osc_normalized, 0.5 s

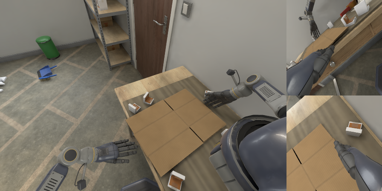R 374 -511 91, -8 83 -55, 57 -41 -71, 28, tips 55 104 74, 27 140 101, 4 154 102, -17 145 97, -39 121 87. L 305 30 -11, -1 -27 -96, 4 96 -28, 29, tips 55 -103 75, 26 -142 100, 4 -153 102, -18 -145 97, -39 -122 87. Base. Head -20 50. Camera 105 -29 679, 60 -22 -77, -34 -94 0

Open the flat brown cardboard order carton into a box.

[0.009, 0.056, -0.026, 0.031, 0.077, -0.032, 0.41, 0.000, 0.000, 0.000, -0.003, 0.001, -0.001, 0.000, 0.000, 0.000, -0.007, 0.003, 0.003, 0.000, 0.000, 0.000, 0.026, -0.129, -0.068, 0.000, 0.000, 0.000, 0.41, 0.000, 0.000, 0.000, 0.000, 0.008, 0.001, 0.000, 0.000, 0.000, 0.000, 0.000, 0.000, -0.004, -0.013, -0.008, 0.000, 0.000, 0.000, 0.000, 0.000]
